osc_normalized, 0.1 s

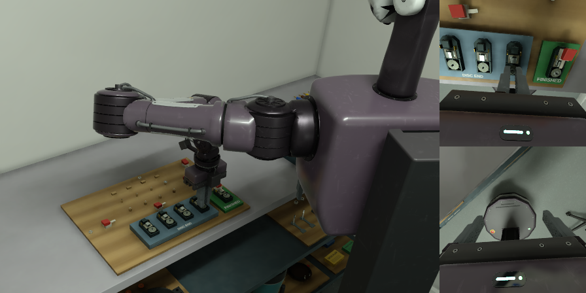R 370 -58 41, 0 0 -100, 0 -100 0, 110. L 340 291 54, 0 0 -100, 53 -85 0, 9. Base. Camera -682 472 888, 83 -17 -53, -15 -99 8

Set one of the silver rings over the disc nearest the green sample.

[0.000, 0.000, 0.000, 0.000, 0.000, 0.000, -1.00, 0.001, -0.002, -0.004, 0.000, 0.000, 0.000, 0.85, 0.000, 0.000, 0.000]
